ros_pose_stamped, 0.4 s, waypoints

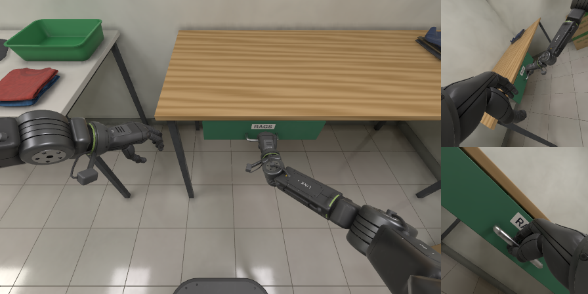R 648 -157 694, 67 1 -74, 74 1 67, 0, tips 13 38 102, 18 42 105, 4 36 102, -10 38 99, -22 48 91. L 418 168 922, 15 -19 -97, -63 74 -24, 35, tips 13 -16 104, 17 -63 105, 3 -63 105, -10 -63 102, -23 -65 91. Base. Head 0 52. Camera 128 0 1319, 61 0 -79, 0 -100 0
right_pose: {position: {x: 0.6483, y: -0.1572, z: 0.6942}, orientation: {x: 0.657, y: 0.663, z: 0.256, w: 0.251}}
right_gripper: {position: 0.0000}
right_thumb: {thumb_x: 0.0127, thumb_y: 0.0378, thumb_z: 0.1024}
right_index: {index_x: 0.0182, index_y: 0.0415, index_z: 0.1048}
right_middle: {middle_x: 0.0036, middle_y: 0.0359, middle_z: 0.1021}
right_ring: {ring_x: -0.0096, ring_y: 0.0380, ring_z: 0.0990}
right_little: {little_x: -0.0225, little_y: 0.0481, little_z: 0.0912}
left_pose: {position: {x: 0.4176, y: 0.1685, z: 0.9221}, orientation: {x: -0.340, y: 0.932, z: -0.114, w: 0.040}}
left_gripper: {position: 0.0345}
left_thumb: {thumb_x: 0.0126, thumb_y: -0.0159, thumb_z: 0.1044}
left_index: {index_x: 0.0173, index_y: -0.0630, index_z: 0.1051}
left_middle: {middle_x: 0.0034, middle_y: -0.0629, middle_z: 0.1052}
left_ring: {ring_x: -0.0105, ring_y: -0.0627, ring_z: 0.1023}
left_little: {little_x: -0.0232, little_y: -0.0648, little_z: 0.0914}
base: {forward: 0.0000, left: 0.0000, turn_left: 0.000}
head: {pan: 0.001, tilt: 0.909}

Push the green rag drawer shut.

right_pose: {position: {x: 0.6554, y: -0.1561, z: 0.6982}, orientation: {x: 0.658, y: 0.662, z: 0.256, w: 0.252}}
right_gripper: {position: 0.0003}
right_thumb: {thumb_x: 0.0207, thumb_y: 0.0668, thumb_z: 0.0854}
right_index: {index_x: 0.0152, index_y: 0.0204, index_z: 0.0927}
right_middle: {middle_x: 0.0041, middle_y: 0.0313, middle_z: 0.0990}
right_ring: {ring_x: -0.0102, ring_y: 0.0380, ring_z: 0.0994}
right_little: {little_x: -0.0221, little_y: 0.0472, little_z: 0.0908}
left_pose: {position: {x: 0.4177, y: 0.1688, z: 0.9220}, orientation: {x: -0.341, y: 0.932, z: -0.114, w: 0.040}}
left_gripper: {position: 0.0344}
left_thumb: {thumb_x: 0.0125, thumb_y: -0.0154, thumb_z: 0.1044}
left_index: {index_x: 0.0170, index_y: -0.0632, index_z: 0.1055}
left_middle: {middle_x: 0.0034, middle_y: -0.0632, middle_z: 0.1054}
left_ring: {ring_x: -0.0104, ring_y: -0.0627, ring_z: 0.1022}
head: {pan: 0.003, tilt: 0.909}
